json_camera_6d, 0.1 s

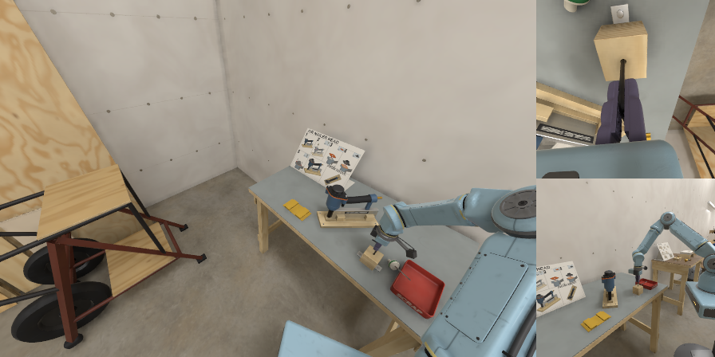R 441 278 724, 0 78 62, -68 46 -57, 4. Camera 1583, 0 -78 -63
{"arm": {"position": [0.441, 0.278, 0.724], "rotation": [0.732, 0.424, -0.533, -0.681, 0.456, -0.573], "gripper": 0.004}}

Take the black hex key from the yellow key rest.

{"arm": {"position": [0.441, 0.261, 0.712], "rotation": [0.732, 0.425, -0.533, -0.682, 0.455, -0.573], "gripper": 0.000}}
